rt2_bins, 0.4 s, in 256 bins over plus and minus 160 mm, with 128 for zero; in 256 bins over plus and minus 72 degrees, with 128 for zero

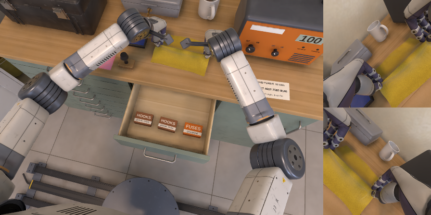R 700 -157 214, 1 0 -100, 99 15 1, 0, tips 15 38 125, 21 52 126, 4 52 125, -12 47 122, -27 49 109. L 709 29 214, 1 0 -100, -97 23 -1, 0, tips 14 -40 125, 21 -51 126, 4 -51 125, -12 -47 122, -28 -49 109. Base. Camera 225 -125 890, 32 11 -94, 23 -97 -4

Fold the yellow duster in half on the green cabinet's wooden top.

0 125 121 165 128 128 132 255 128 128 128 128 128 128 128 128 128 128 128 128 128 128 128 119 121 165 128 128 132 255 128 128 128 128 128 128 128 128 128 128 128 128 128 128 128 128 128 128
